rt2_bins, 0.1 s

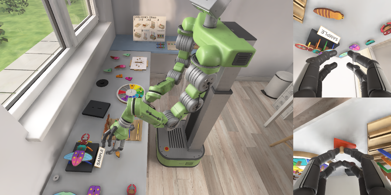R 420 102 33, 48 -21 -85, 39 92 0, 7, tips 18 -12 146, 18 11 146, -18 6 143, -18 -6 143. L 529 457 154, 50 39 -77, -61 79 0, 25, tips 18 21 146, 18 -21 147, -18 -20 147, -18 20 147. Base. Camera 355 803 840, -1 -72 -70, -100 0 2

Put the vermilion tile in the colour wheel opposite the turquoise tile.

0 128 128 128 128 128 128 255 128 129 128 128 128 128 128 128 128 128 128 128 128 128 128 128 128 128 203 128 128 128 128 128 128 128 128 128 128 128 128 128 128 128
